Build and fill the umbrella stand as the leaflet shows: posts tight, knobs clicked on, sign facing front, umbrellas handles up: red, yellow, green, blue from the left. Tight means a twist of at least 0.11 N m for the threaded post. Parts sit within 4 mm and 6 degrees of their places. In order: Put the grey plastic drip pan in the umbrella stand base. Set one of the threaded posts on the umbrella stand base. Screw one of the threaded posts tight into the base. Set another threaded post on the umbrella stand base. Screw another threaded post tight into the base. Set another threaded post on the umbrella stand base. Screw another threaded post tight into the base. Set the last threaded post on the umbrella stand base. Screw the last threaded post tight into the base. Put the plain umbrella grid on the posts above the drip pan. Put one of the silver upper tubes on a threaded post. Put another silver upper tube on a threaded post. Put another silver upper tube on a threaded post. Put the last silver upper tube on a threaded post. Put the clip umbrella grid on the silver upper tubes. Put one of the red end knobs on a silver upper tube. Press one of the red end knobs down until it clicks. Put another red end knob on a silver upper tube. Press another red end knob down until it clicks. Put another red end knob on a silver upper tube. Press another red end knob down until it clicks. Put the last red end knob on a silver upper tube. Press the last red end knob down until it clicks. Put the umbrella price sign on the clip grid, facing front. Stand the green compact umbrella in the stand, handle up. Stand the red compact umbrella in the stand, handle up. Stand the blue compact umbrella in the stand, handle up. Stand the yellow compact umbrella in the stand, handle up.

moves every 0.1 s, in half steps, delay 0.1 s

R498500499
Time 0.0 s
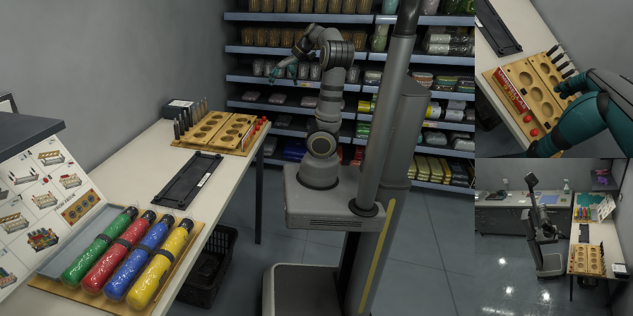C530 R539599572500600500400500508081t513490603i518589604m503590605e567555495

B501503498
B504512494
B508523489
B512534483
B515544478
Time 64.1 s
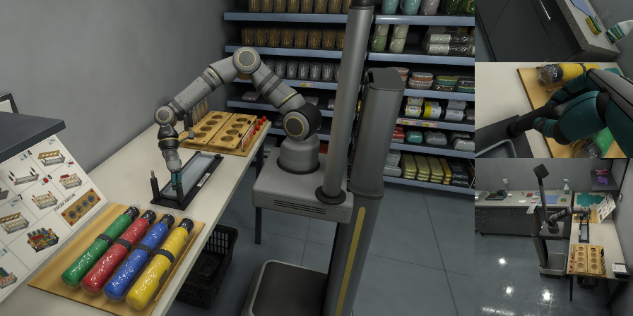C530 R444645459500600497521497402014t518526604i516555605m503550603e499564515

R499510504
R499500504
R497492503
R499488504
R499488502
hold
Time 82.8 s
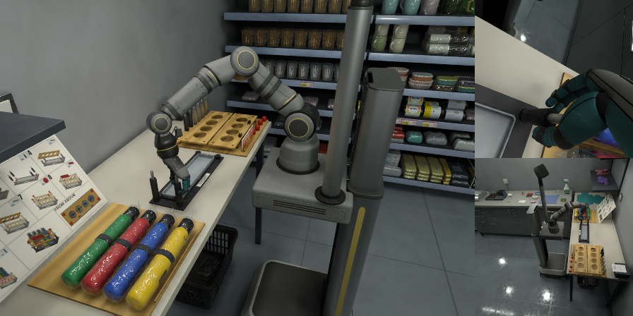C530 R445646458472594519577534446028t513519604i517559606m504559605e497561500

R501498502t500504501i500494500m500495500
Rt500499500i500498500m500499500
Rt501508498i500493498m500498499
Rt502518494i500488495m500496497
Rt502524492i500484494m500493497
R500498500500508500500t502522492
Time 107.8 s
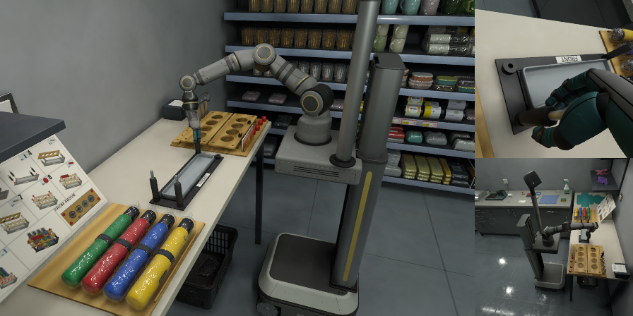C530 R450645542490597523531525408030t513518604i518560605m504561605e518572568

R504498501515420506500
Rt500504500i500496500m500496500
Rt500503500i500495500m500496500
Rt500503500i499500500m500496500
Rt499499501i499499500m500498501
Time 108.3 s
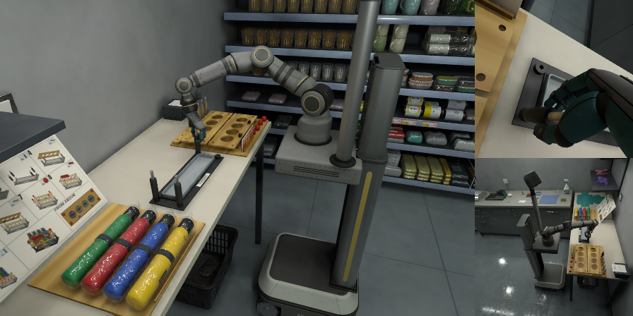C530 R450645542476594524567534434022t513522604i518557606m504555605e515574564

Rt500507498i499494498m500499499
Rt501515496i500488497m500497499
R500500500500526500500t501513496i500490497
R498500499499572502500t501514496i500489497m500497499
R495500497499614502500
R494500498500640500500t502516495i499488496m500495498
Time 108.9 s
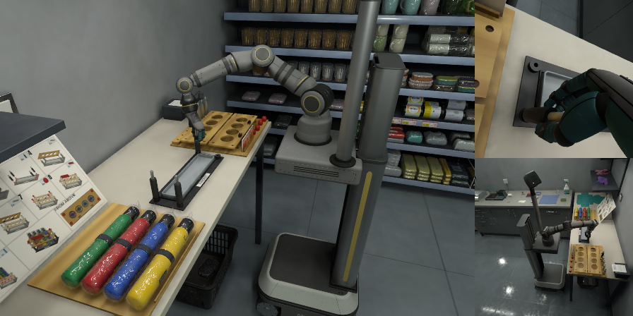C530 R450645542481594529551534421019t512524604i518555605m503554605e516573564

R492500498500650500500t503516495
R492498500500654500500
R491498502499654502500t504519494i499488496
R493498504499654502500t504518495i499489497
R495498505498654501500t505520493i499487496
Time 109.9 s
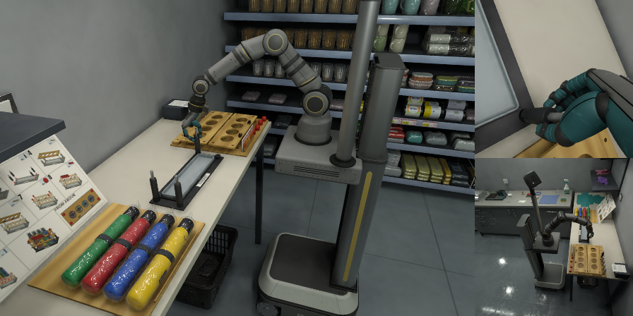C530 R449645543534594500406534500018t511524604i519554605m504553605e526555550

R501500504500654500500
R503500503502654501500
R503498503502656501500
R504500501502656499500
R504500501501656498500
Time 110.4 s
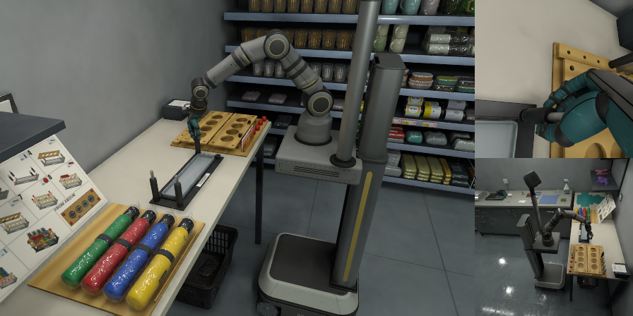C530 R450645543519594471447535578018t511524604i518554605m503553605e526554537

R504500499501654498500
R504500499500654500500
R505500497500654500500
R503500497500628500500t507523491i498484494
R501500498499582498500
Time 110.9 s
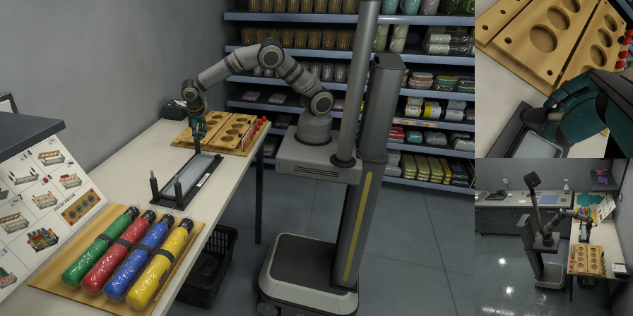C530 R450645543480594472553534578018t511524604i518555605m503553605e520560530

hold
hold
hold
hold
Rt504517495i500487496m501495498
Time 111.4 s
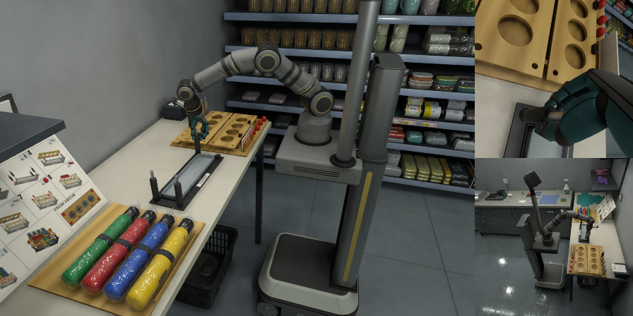C530 R450645542475594478571534561017t513524604i517555605m503553605e517563529

Rt501506499i500495499m500498500
Rt500499500i500501500m500501500
Rt500499500m500502500
Rt501499500i500502500m500502500
Rt501498500i500502500m500503500
Rt501496500i500504500m500504500
R500500500500500500500m500504500
Ri500501500m500503500
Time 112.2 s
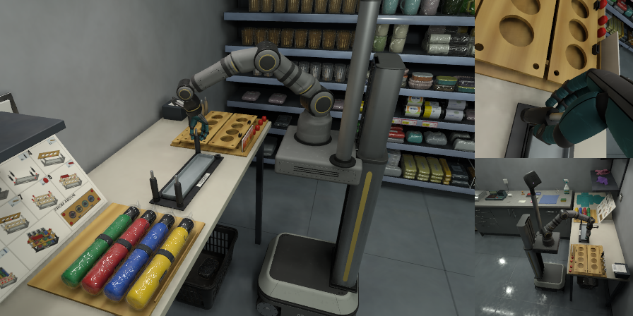C530 R450645543474594477571534561027t513520604i517560605m502558605e517563530

Rt500499500m501502500
R501498502500492500500
R499498504500452500500
R497500505500404500500t499500500i501500500
R495500505500370500500
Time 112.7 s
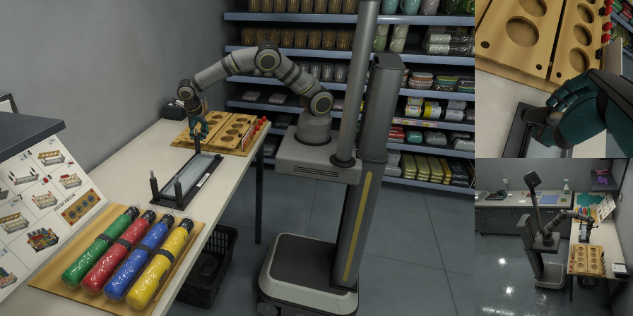C530 R450645543477594474562534570030t513518604i517561605m503560605e518562530

R493498502500352500500e531466525
R493498502502348501500
R492498500502346501500
R492498498502346501500
R495498497500346500500
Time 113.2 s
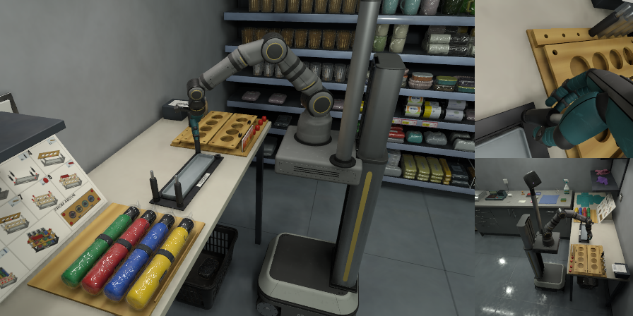C530 R449645543511594467472534590030t512518604i518561605m503560605e523556534

R495498497500346500500
R497498495500346500500
R497500495499346502500
R499498496499346502500
R501498496499346502500
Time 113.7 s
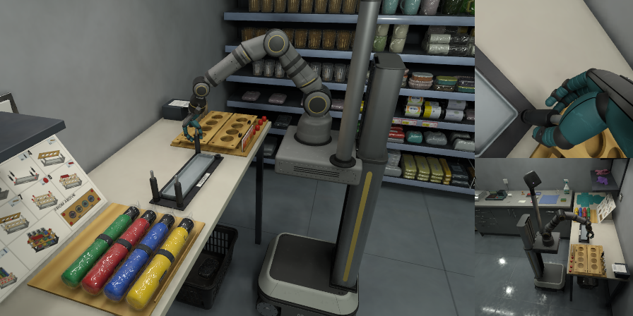C530 R449645542534594494408535517030t512518604i518561605m503560605e526554544

R501498496500346500500
R503498495498344499500
R503498497498344499500e477550570
R507498498498346499500
R506498500498346499500
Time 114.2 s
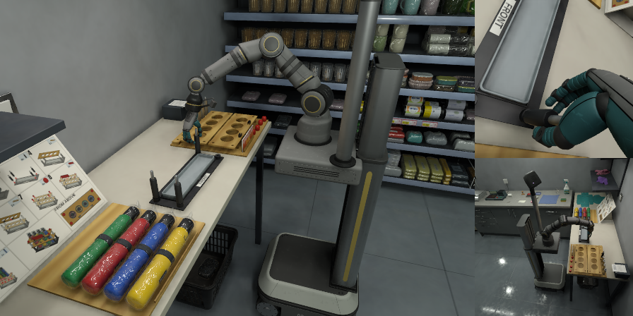C530 R449645542521594528443535426030t512518604i518561605m503560605e524560559

R508498502498346499500
R508500502498346499500
R507500504500346500500
R507500504500354500500t500502500i500497500m500498500
R505500503501394498500t500504500i500495500m500496500
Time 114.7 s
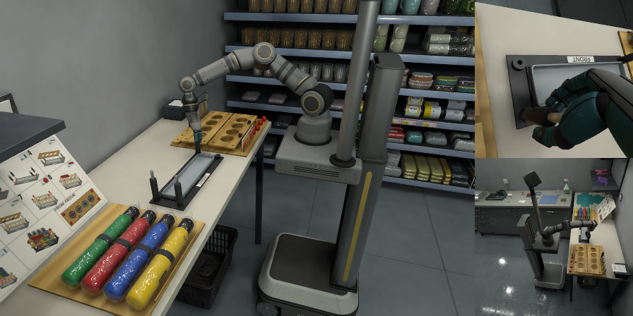C530 R450645542485594531539535414030t512518604i518561605m503560605e518570565

R503500503501440498500t500504500i500495500m500496500
Rt500504500i500495500m500496500
Rt500504500i500499500m500496500
Rt500503499i500496499m500499500
Rt501512497i499490497m500498499
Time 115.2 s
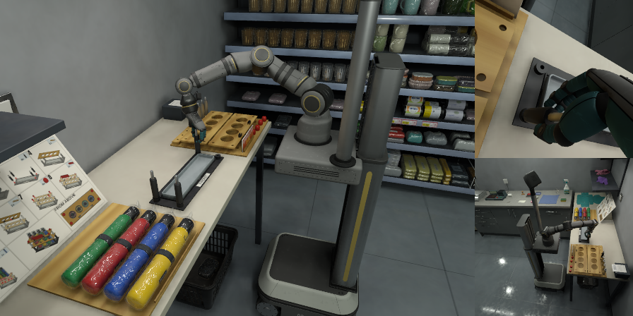C530 R450645542476594524567534434020t513523604i518556605m503555605e515573564

Rt502520494i499485495m500495498
R500498500500508500500t501515495i499488496m500497498
R498498499499548502500t501516495i499487496m500495498
R495498497499594502500
R492498498499630502500t502516495
R492498498500648500500m501496499
R492498500498652499500
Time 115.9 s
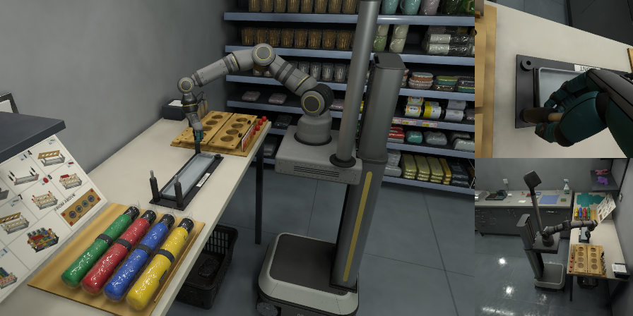C530 R450645542487594532535535413018t512523604i518555605m503554604e517571564

R491498502498654501500t502517495
R491498502499654502500t502516495
R493498504499656502500i500488497
R495498505500656500500
R496498507499654502500t502519494i499487496
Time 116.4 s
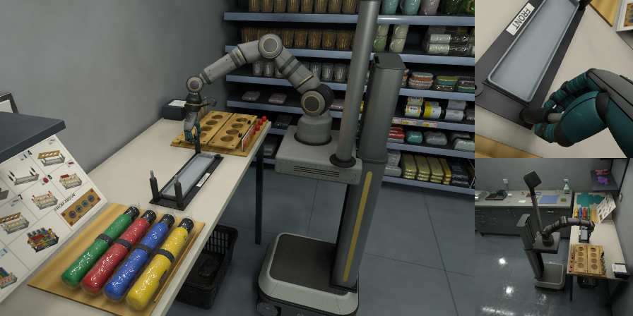C530 R449646542522594527440535428018t512523604i518554605m504553604e523561560

R496498507499654502500t503522492i499486495m500495498e516466432
R498498508499654502500t504524491i499485494m500494498
R500498506500654500500
R502498507500654500500
R503498505500654500500t506524492
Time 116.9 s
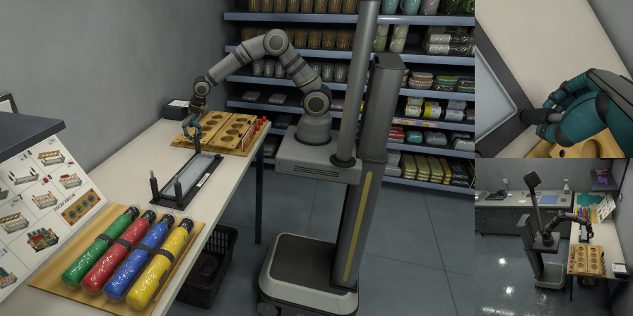C530 R449646543534594492408534520018t511523604i519553605m503554604e526554546

R505498505500656500500
R505500503501656498500
R506500502501656498500
R506500500501654498500
R506500500501654498500t507523492
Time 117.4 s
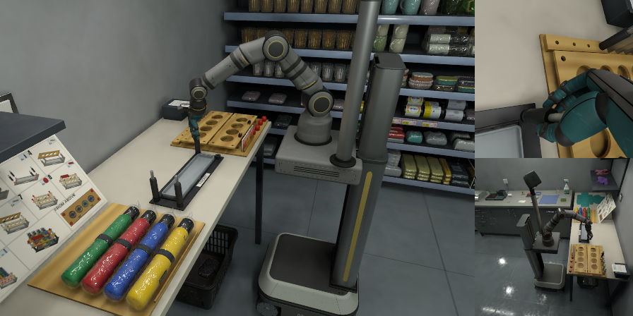C530 R450645543508594466475535590018t511524604i519554605m503554605e524555535

R507500498501654498500
R505500497501646498500
R503500497501606498500
R501500498501560498500
hold
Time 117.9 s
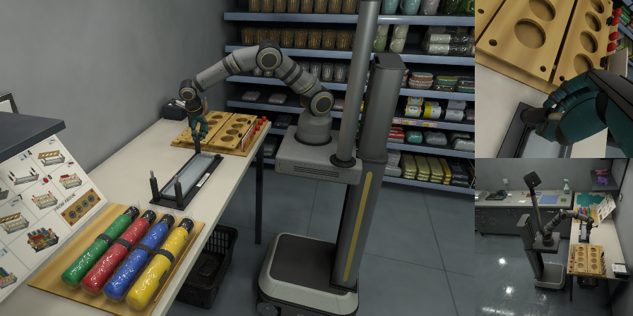C530 R450645543476594475564534569018t512524604i519554605m503555605e518562530

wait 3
Rt503511497i499492498m500496499
Rt499500500i500499500m500499500
Rt500499500i500501500m500501500
Rt500499500i500501500m500502500
R499500502498498499500t501498500i500502500m500503500
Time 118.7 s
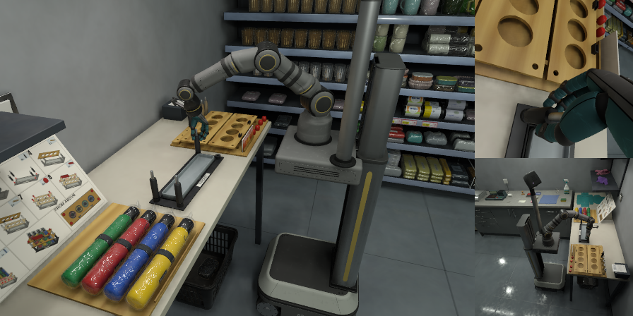C530 R450645543474594479571534561021t511522605i519557606m503555605e517563529

Rt501497500i500502500m500503500
Rt501495500i499504499m500505500
Rm500503500
Rt501498500i499502500
hold
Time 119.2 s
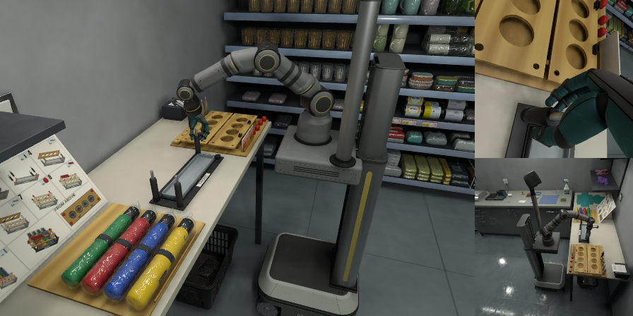C530 R450646543474594478571534561030t512518605i518561605m503561605e517563530

R499500502500474500500
R497500503500428500500
R495500503500386500500
R493498502500360500500
R493498502500350500500
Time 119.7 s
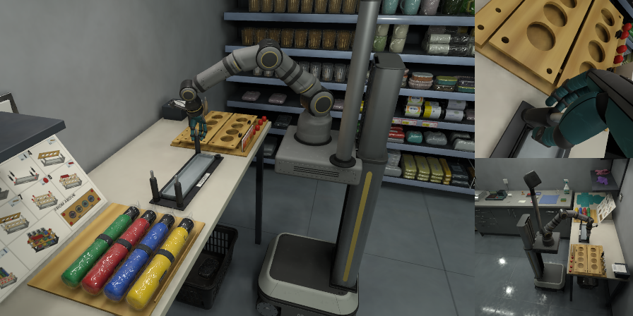C530 R449646543485594469541534584030t513518605i518561606m503561605e519561530

R493498502502346501500
R494498498502344501500
R494498498502344501500
R495498497500346500500e518484557
R495498497500346500500
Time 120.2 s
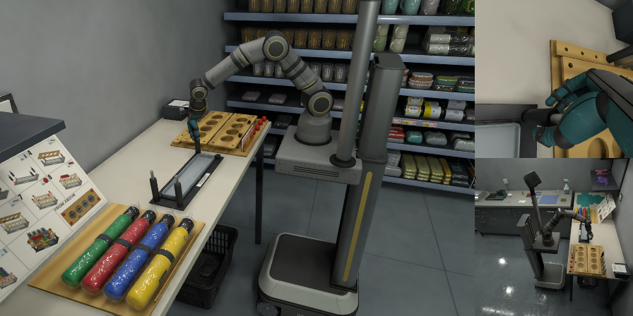C530 R449646542521594472445534576030t513518605i518561605m503561605e525555536

R497498495500346500500
R497498495499346502500
R500498494499346502500
R499498496499346502500
R501498496498346499500
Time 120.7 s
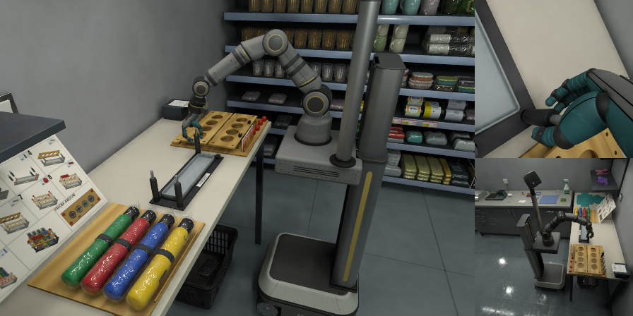C530 R449646542534594506407535487030t513518605i518561606m503561605e526555549

R503498497498346499500
R505498497498344499500
R507498498498344499500
R508498500498346499500
R508500502498346499500
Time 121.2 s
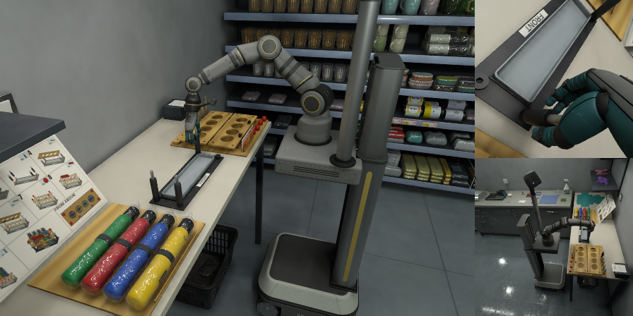C530 R450646542511594533469535411030t513518605i518561606m503561605e522563562

R507500504500346500500
R507500504500346500500e470546504
R507500504500372500500t500506500i500494500m500496500
R505500503501418498500
Ri500494500m500495500
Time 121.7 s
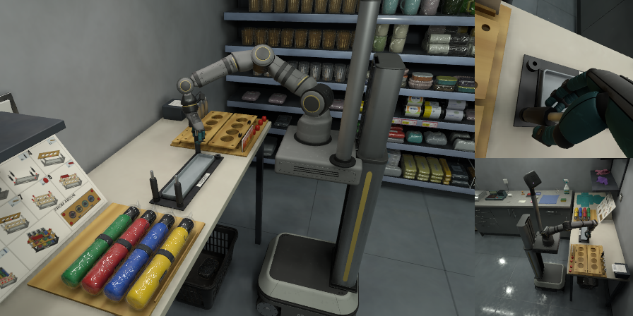C530 R450646542478594526559534427026t513520605i518558606m503559605e516572565

Rt499500500i500499500m500495500
R499498502500496500500
Rt500509498i499492498m500499499
Rt502519494i499486496m500497498
hold
R498500499500526500500i499486496m501495499
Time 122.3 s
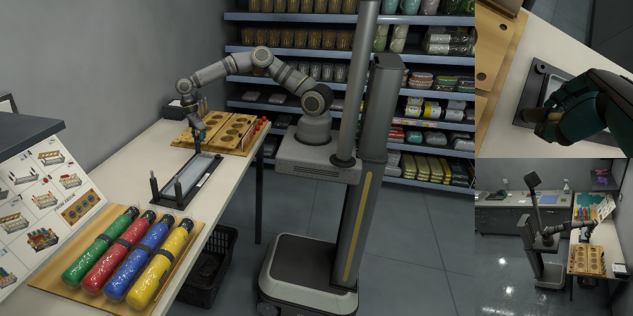C530 R450646542476594524567534434019t513524604i518556606m503554604e515574564

R497500497500572500500
R495498497500616500500t502519494i499485495m501495498
R492500498499642502500t501516495i499487496m500496498
R492498500499650502500
R492498500499652502500
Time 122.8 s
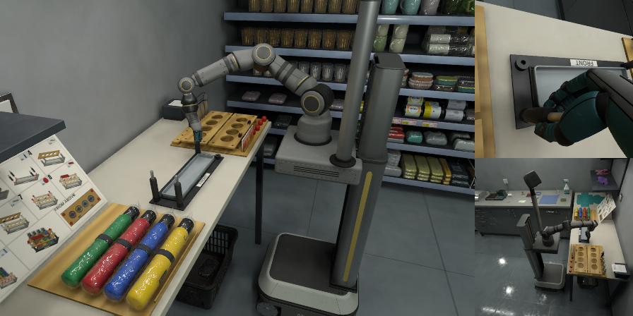C530 R450646542491594533526534410018t513523604i518555606m504553604e518570565

R491498502500654500500t502519494i499486496
R493498504498654499500t502517495i499488496m500497499
R493498504498656501500
R495498505499656502500
R496498507499654502500
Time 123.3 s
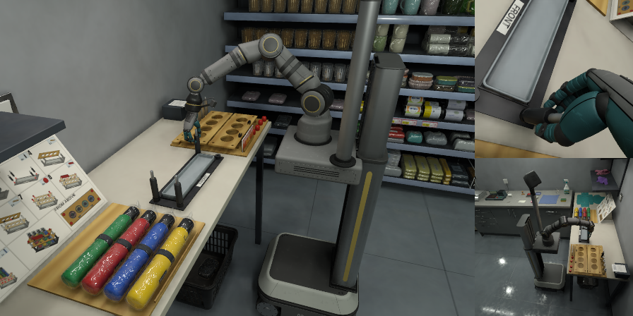C530 R449646542525594524433535435018t512523604i517554605m503553604e524560559

R498498508500654500500t504520494i500487496m501496499
R498498508500654500500t504522492i500485495
R500498506500654500500t505524491i499484494m501494498
R503498505502654501500
R503500505502656501500
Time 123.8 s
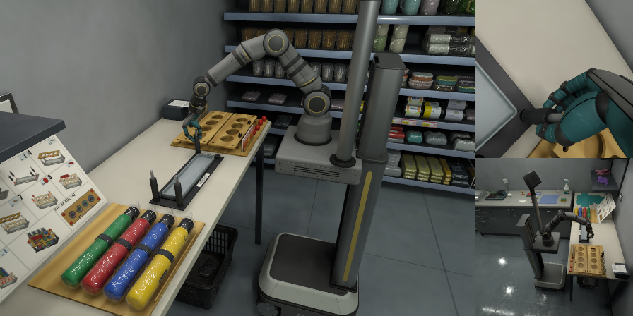C530 R449646543533594489411535529018t511523604i518554605m503554604e526554544

R505500503502656501500e484514450
R505500503500656500500
R506500502501654498500
R506500500501654498500
R507500498501654498500
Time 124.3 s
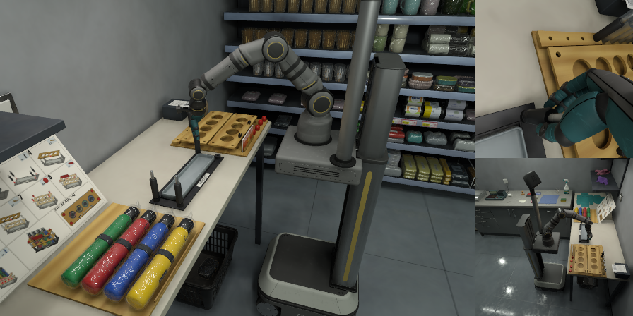C530 R450646543505594466485535593018t511524604i517554605m503554604e523556534

R505500495500654500500
R505500497498628499500
R503500497499582498500
R501500498499540498500
hold
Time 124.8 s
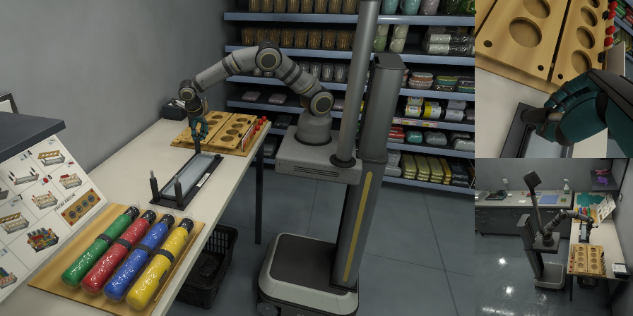C530 R450646543476594475564534569018t511524604i517555605m503554605e518562530

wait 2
Rt504518494i500487496m500495498
Rt501506499i500495499m500498500
Rt500499500i500501500m500501500
Rt500499500i499501500
Rt500498500i499501500m500502500
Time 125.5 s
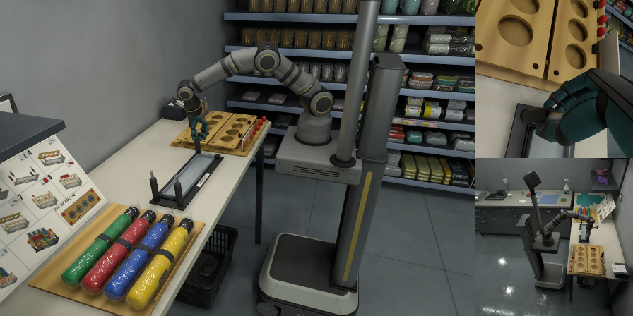C530 R450646543474594478571534561021t511523604i518557606m503555605e517563530

Rt500498500i500502500m500503500
Rt501495500i500504500m500506500
Rt501496500i500504499
Rm500502500
Ri500501500
R499498502500492500500i500499500
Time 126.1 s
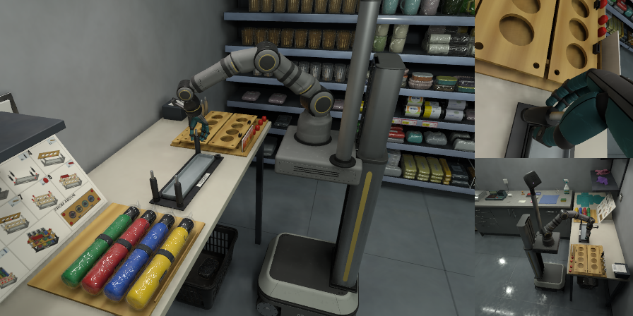C530 R450646542474594478571534562031t512518604i517561605m503561605e517563530

R499498504500452500500
R497498505500406500500t501500500m500500501
R495500505500370500500
R493498504500352500500
R491500502500348500500
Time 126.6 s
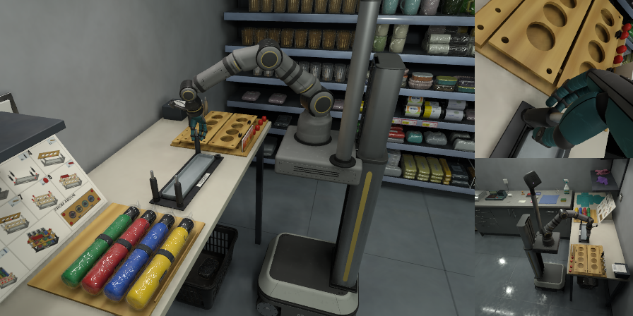C530 R450646543485594469541534585030t513518604i517560605m503561605e520560531

R492498500500346500500
R494498498500346500500
R495498497500344500500
R495498495501346502500
R497498495501346502500
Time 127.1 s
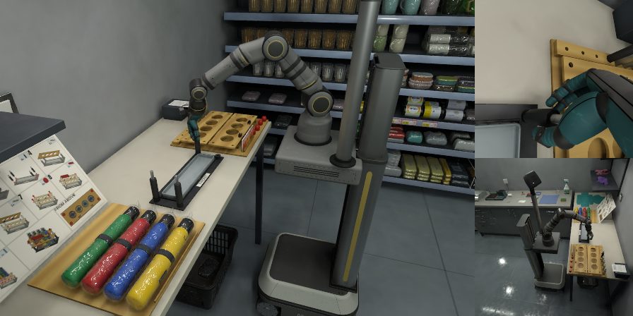C530 R449646542521594472445535576030t513518604i517560605m503560606e525555537

R497498495499346502500
R499498496500346500500
R499500496500346500500
R501498496500346500500e488534584
R503498495498344499500
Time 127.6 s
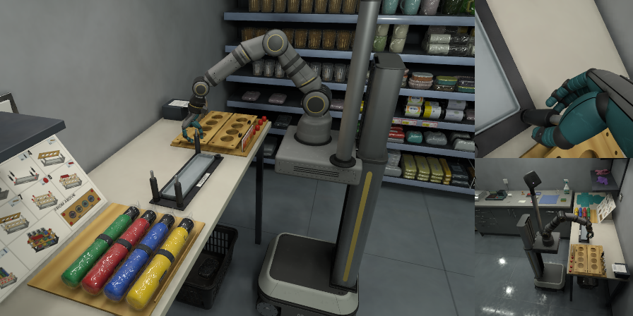C530 R449646542535594506407535487030t513518604i517560605m503560606e526555550

R505498497498344499500
R506498500498344499500
R506498500498346499500
R508498502498346499500
R508500502498346499500
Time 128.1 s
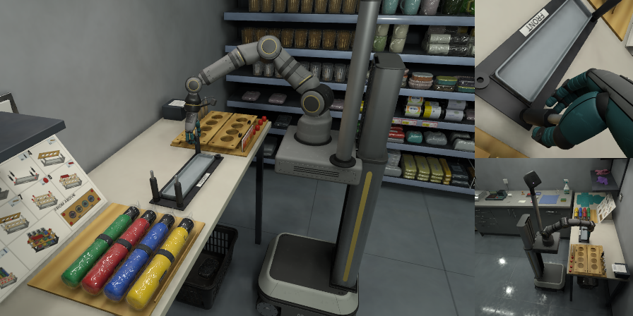C530 R450646542511594533470535411030t513518604i517560605m503560606e521565563

R507500504498346499500
R507500504501354498500t500502500i500498500m500496500
R505500503501394498500t500505500i500496500m500494500
R503500503501440498500i500496500
Rt500504500i500496500m500495499
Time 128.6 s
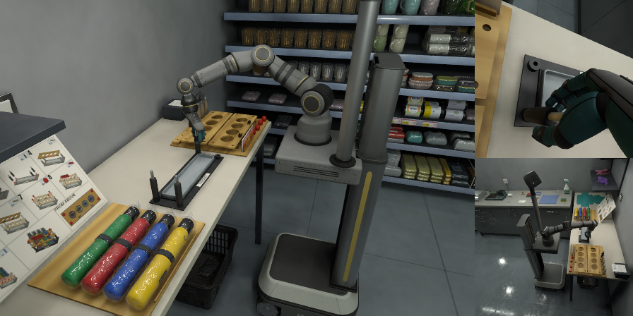C530 R450646542478594527560534427026t513519604i517559605m503557606e516573564

Rt500504500i501500500
Rt500504499i500497499
Rt501513496i500491497m501496498
Rt502520493i499486496m501493497
R500498500500508500500
R498498499499548502500m500492498
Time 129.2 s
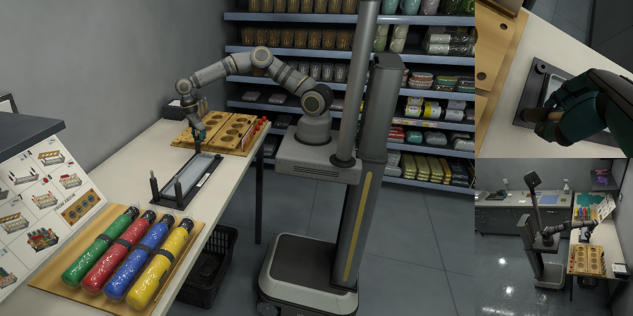C530 R450646542476594524567534434018t513524604i518555605m503554605e515574564

R497498497499596502500m500492497
R494498498499630502500t502520493i499487496
R492498498500648500500t502521493m501492497
R492498500500652500500t502522492i500486496
R492498500500654500500
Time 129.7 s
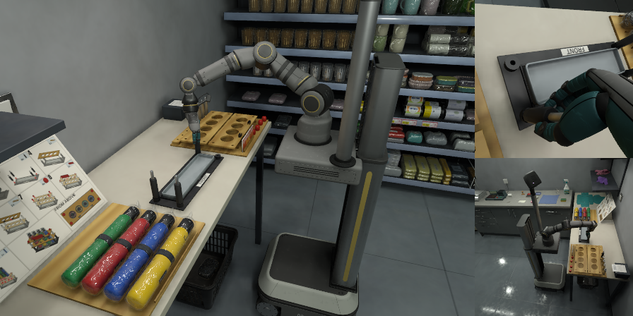C530 R450646542498594534506534406018t513524604i517555605m503553605e518569565

R493498502499654502500
R493498504499654502500
R495498505499654502500
R497498505499656502500
R497498505500656500500
